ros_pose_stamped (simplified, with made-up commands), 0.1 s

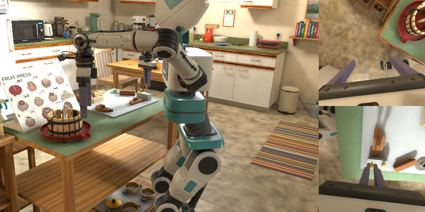R 193 -536 119, 0 0 -100, 73 -69 0, 15. L 493 355 244, 0 0 -100, 0 -100 0, 128. Base. Camera 347 1516 630, -11 -95 -30, -99 11 4
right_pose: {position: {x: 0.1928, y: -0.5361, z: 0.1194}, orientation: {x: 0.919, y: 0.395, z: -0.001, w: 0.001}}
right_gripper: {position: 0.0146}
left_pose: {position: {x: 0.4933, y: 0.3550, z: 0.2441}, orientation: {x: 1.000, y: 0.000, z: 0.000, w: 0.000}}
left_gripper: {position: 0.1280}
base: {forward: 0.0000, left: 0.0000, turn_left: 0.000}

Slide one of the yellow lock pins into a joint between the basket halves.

right_pose: {position: {x: 0.2150, y: -0.5088, z: 0.1301}, orientation: {x: 0.917, y: 0.398, z: -0.001, w: 0.001}}
right_gripper: {position: 0.0000}
left_pose: {position: {x: 0.4936, y: 0.3548, z: 0.2437}, orientation: {x: 1.000, y: 0.000, z: 0.000, w: 0.000}}
base: {forward: 0.0000, left: 0.0001, turn_left: 0.000}
